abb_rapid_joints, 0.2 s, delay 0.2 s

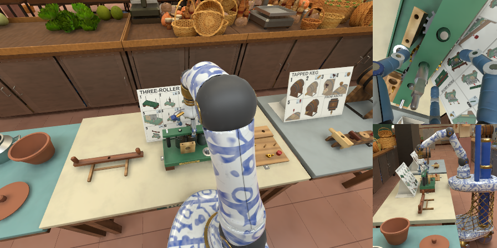R joints -31 21 -24 101 8 60 -1, 493 78 177, -1 -3 -100, 100 8 -1, 94, tips 0 -55 146, 48 27 146, -47 27 146. Torso joints 459. Base. Head -5 48. Camera 19 144 722, 67 -6 -74, -9 -100 0
MoveAbsJ [-30.9,21.3,-24.5,101.2,7.9,60.3,-0.8], vmax, fine, tool0;
g_MoveTo 94.1;
Set_thumb [0.0,-55.5,146.3];
Set_index [47.6,27.1,146.4];
Set_middle [-47.5,27.4,146.5];
Set_torso [458.9];
Set_base [0.0,0.0,0.0];
Set_head [-5.1,48.0];

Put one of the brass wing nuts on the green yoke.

MoveAbsJ [-30.9,10.7,-25.8,103.2,3.8,60.6,-2.0], vmax, fine, tool0;
g_MoveTo 63.0;
Set_thumb [0.0,-38.7,146.4];
Set_index [32.4,18.7,146.5];
Set_middle [-33.3,19.0,146.5];
Set_base [0.1,-0.2,0.0];
